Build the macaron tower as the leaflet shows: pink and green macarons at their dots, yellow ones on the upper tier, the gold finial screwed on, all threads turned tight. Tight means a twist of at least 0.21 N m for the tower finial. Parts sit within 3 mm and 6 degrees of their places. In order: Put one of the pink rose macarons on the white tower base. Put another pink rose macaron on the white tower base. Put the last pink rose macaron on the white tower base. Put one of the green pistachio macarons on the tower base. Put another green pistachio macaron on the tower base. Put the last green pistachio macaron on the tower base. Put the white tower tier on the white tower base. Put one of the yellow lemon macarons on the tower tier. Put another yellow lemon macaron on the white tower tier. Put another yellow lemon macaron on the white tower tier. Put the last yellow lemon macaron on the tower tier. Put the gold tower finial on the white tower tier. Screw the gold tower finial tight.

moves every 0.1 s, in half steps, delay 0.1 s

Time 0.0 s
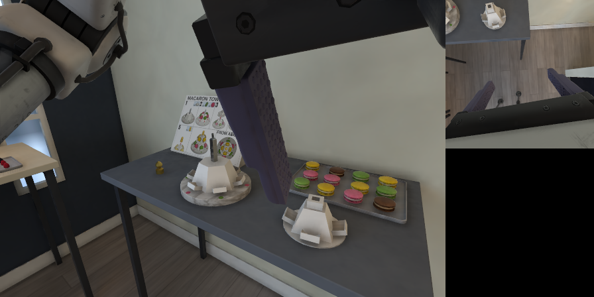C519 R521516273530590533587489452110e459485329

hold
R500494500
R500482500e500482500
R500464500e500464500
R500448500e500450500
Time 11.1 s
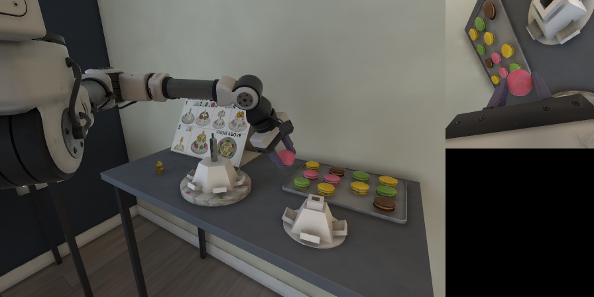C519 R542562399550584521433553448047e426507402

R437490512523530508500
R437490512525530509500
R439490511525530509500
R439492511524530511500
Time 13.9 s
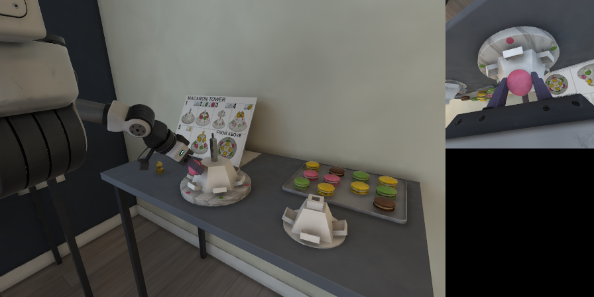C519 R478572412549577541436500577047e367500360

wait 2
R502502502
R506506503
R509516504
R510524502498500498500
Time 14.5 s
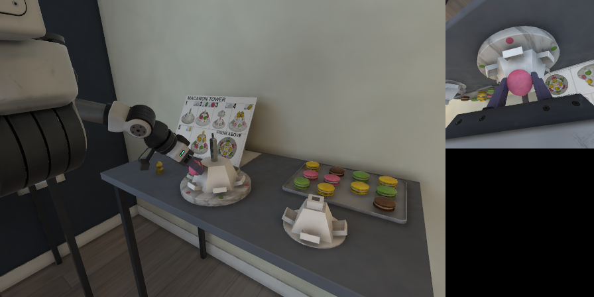C519 R478573413549577541436500577047e368501361

R504528499
R498528498
R495524495
R493522495
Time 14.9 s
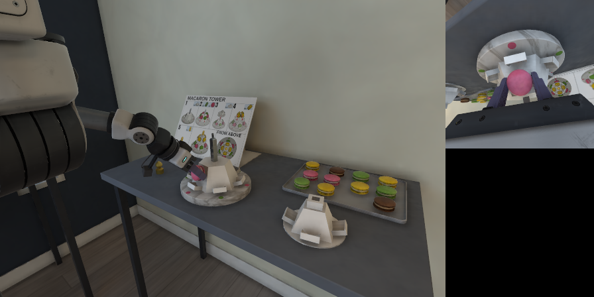C519 R479578413550576541436501577047e368506363

R495518495
R496516497
R496510497
R496506499
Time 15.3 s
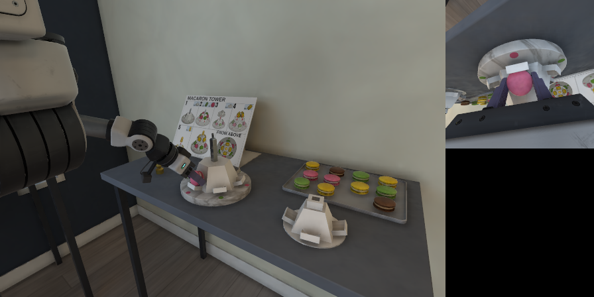C519 R478582412550576541436501577047e367509362

hold
hold
R500500498
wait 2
R500500498500500500515
hold
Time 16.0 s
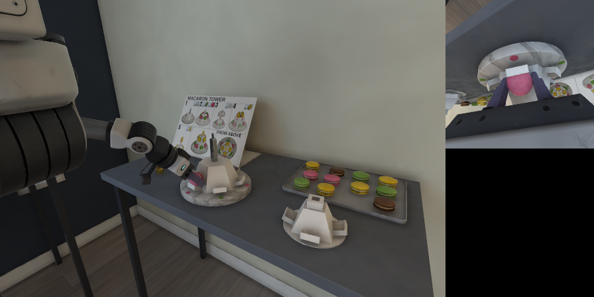C519 R478582412550576541436501577047e367510362

hold
R500500500
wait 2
R498498500
R496494497
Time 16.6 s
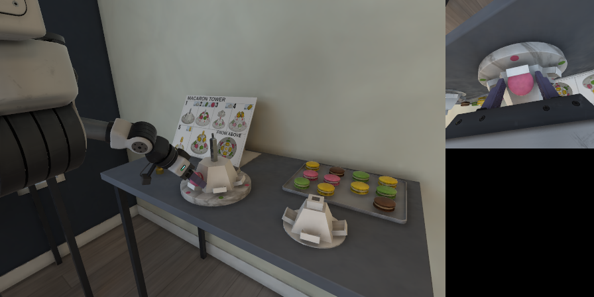C519 R478582412550576541436501577062e367510362

R491486492
R486478487
R477460481498498500500
R472438476496498499500
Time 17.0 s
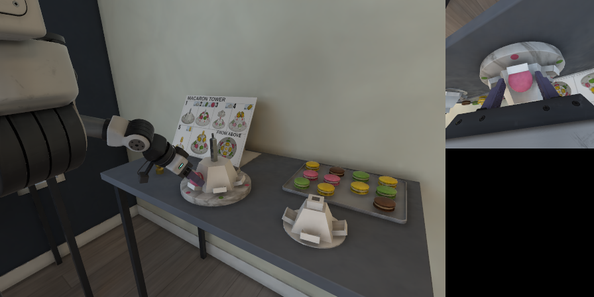C519 R476580410550576541436501577062e366507359

R484422479493492497500
R510418488485482491500
R537428497478474488500
R550446505474472487500
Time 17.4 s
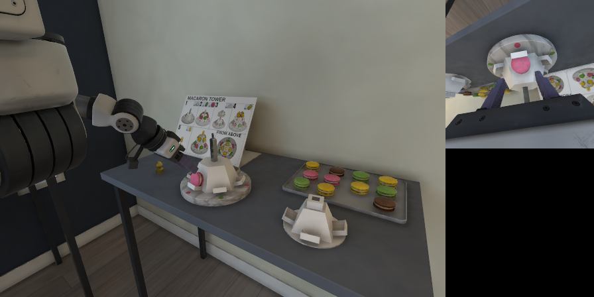C519 R474566406549577540431507572062e365492352

R556462507474470487500
R560472507476470487500
R562478506476470487500
R562484504476470487500
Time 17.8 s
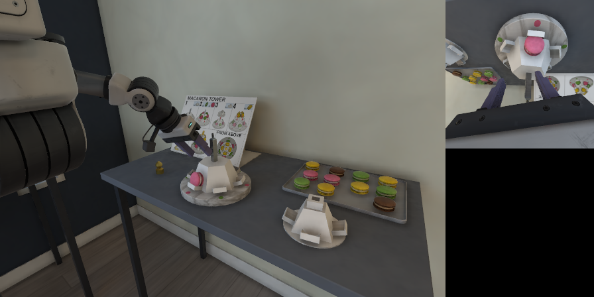C519 R484557407549580536419525554062e372489362

R562488504476470487500
R565492502476470487500
R565494502476468489500
R565498502476468489500
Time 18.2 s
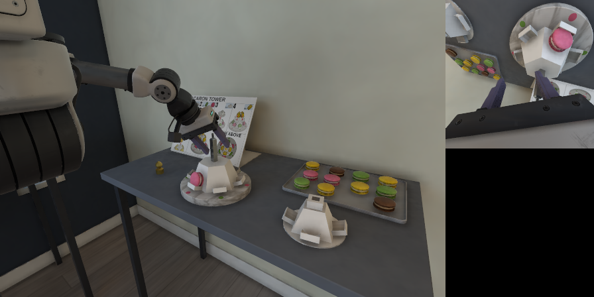C519 R497555408548581532413539531062e381490374

R565500500476468489500
R563504500476468489500
R563504500476468489500
R564508498475470491500
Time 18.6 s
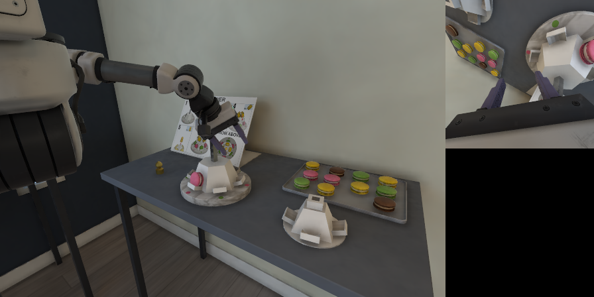C519 R510555408547583529413548503062e393492385

R564508498475470491500
R564510498477468492500e565504533
R564512498477466492500e565508531
R564514498477468492500
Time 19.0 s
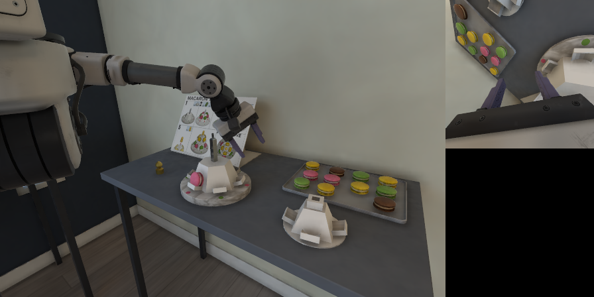C519 R522556408547585524418552476062e406494392

R563514500477468492500
R563514500477468494500
R563516500477466494500
R561516499477466494500
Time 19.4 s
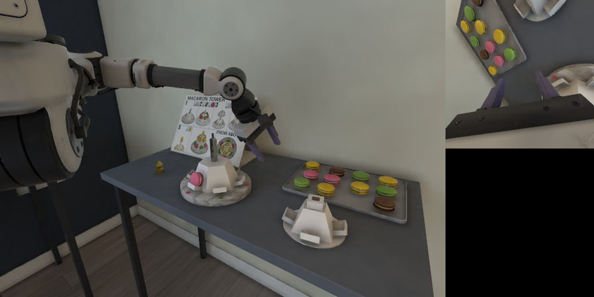C519 R535559408546586521429549450062e419497398

R561518499477466494500
R561516501477468494500
R561518501476468496500
R560518505478466496500
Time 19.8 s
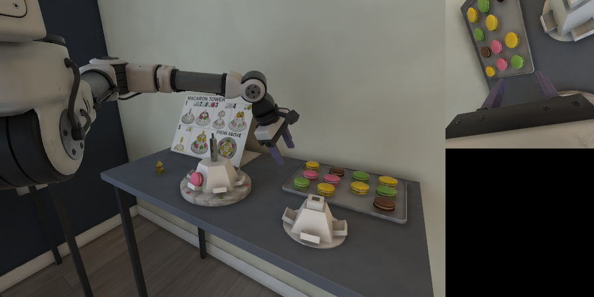C519 R547562408545588516446541427062e432502402

R562520506478466496500
R560520507478466496500
R559520509478466496500
R559520511478466496500
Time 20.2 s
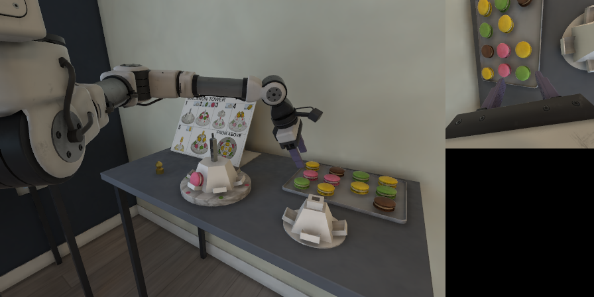C519 R560566410544589513466529411062e445506403

R559520513478466496500
R558520515478466498500
R560520517478466498500
R563522522478466498500
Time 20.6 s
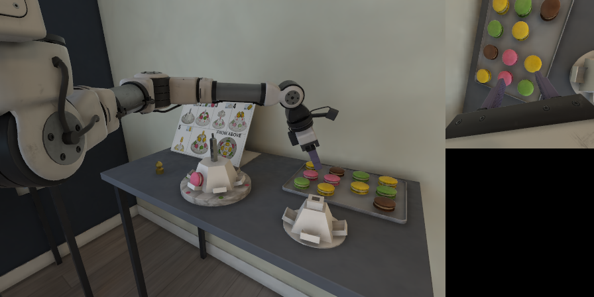C519 R571570412543590509489515402062e457511402

R562526526482470499500
R558530527488478498500
R547534523494488499500
R530536516
